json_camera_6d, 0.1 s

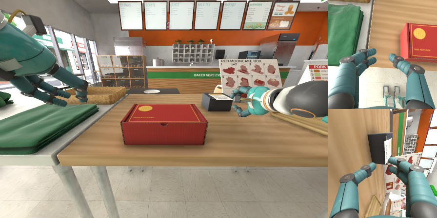R 297 -31 450, 1 -5 100, 1 -100 -5, 28, tips 0 -23 145, 12 22 147, -12 22 147. L -217 -27 256, -1 46 89, 100 0 2, 27, tips 0 23 146, 12 -22 146, -12 -21 147. Base. Head 0 22. Camera 228, 0 -93 -38
{"right": {"position": [0.297, -0.031, 0.450], "rotation": [-1.000, -0.014, 0.013, 0.013, -0.999, -0.051], "gripper": 0.028, "thumb": [0.000, -0.023, 0.145], "index": [0.012, 0.022, 0.147], "middle": [-0.012, 0.022, 0.147]}, "left": {"position": [-0.217, -0.027, 0.256], "rotation": [-0.010, -0.886, 0.463, 1.000, -0.003, 0.017], "gripper": 0.027, "thumb": [0.000, 0.023, 0.146], "index": [0.012, -0.022, 0.146], "middle": [-0.012, -0.021, 0.147]}, "base": [0.000, 0.000, 0.000], "head": [0.001, 0.385]}

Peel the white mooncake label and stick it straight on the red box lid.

{"right": {"position": [0.294, -0.034, 0.464], "rotation": [-1.000, -0.014, 0.012, 0.013, -0.993, -0.120], "gripper": 0.028, "thumb": [0.000, -0.023, 0.146], "index": [0.012, 0.021, 0.147], "middle": [-0.012, 0.022, 0.147]}, "left": {"position": [-0.217, -0.027, 0.256], "rotation": [-0.010, -0.886, 0.463, 1.000, -0.003, 0.017], "gripper": 0.027, "thumb": [0.000, 0.022, 0.145], "index": [0.012, -0.021, 0.146], "middle": [-0.012, -0.022, 0.146]}, "base": [0.000, 0.000, 0.000], "head": [-0.001, 0.385]}
